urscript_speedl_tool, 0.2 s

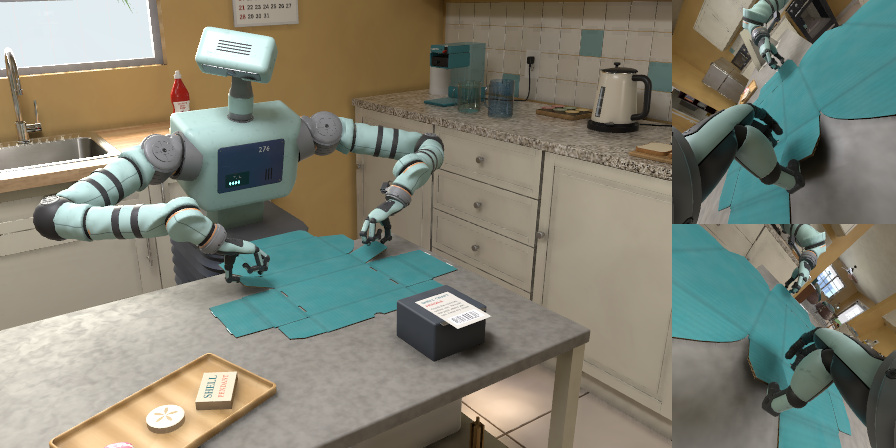R -201 576 1249, 16 98 5, 95 -17 28, 26, tips 13 12 92, 14 63 91, 5 37 63. L 77 575 1417, -12 98 -13, 68 17 71, 26, tips 12 -11 92, 14 -63 91, 5 -36 63. Base. Camera 605, -1 34 94, 100 3 0

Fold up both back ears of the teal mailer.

speedl(in_tool([0.020, 0.098, -0.088, -0.10, -0.01, -0.01]), a=5) # right
rq_move(221) # right
set_thumb([0.004, 0.006, -0.003]) # right
set_index([0.000, 0.000, 0.000]) # right
set_middle([0.000, 0.000, 0.000]) # right
speedl(in_tool([0.025, -0.099, -0.087, 0.07, 0.00, 0.00]), a=5) # left
rq_move(225) # left
set_thumb([0.003, -0.005, -0.008]) # left
set_index([0.000, 0.000, 0.000]) # left
set_middle([0.000, 0.000, 0.000]) # left
set_base([0.000, 0.000, 0.00])
